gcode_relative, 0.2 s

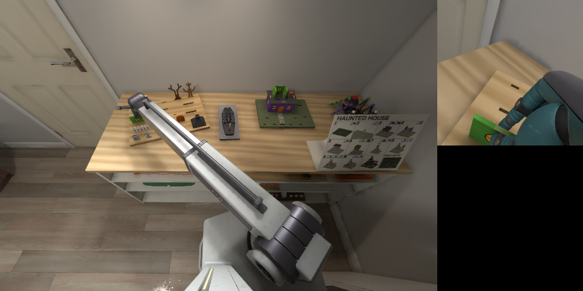R 699 655 74, -9 30 -95, 95 30 0, 0, tips 21 36 124, 21 53 120, 5 29 74, -8 26 70, -17 29 63. Base. Head 0 57. Camera 24 173 799, 54 0 -84, 0 -100 0

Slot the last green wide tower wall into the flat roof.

G91 G1 X0.5 Y-0.1 Z16.4 A0.0 B0.0 C0.0 S0.5
